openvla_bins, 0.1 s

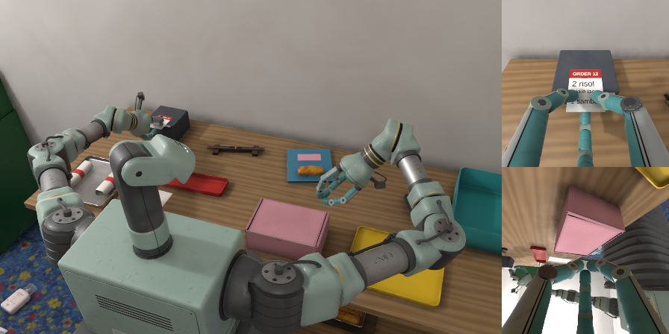R 192 75 1226, -65 62 44, -31 32 -90, 6, tips 0 -11 147, 9 5 147, -10 5 147. L -341 -150 1676, 34 -2 94, 89 -31 -33, 25, tips 0 20 147, 18 -10 147, -18 -11 146. Base. Camera 1017, -5 -77 -64

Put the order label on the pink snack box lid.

128 128 128 128 128 128 10 128 128 128 128 128 128 128 128 128 128 128 128 128 128 128 30 128 127 128 127 129 128 129 129 128 128 128 128
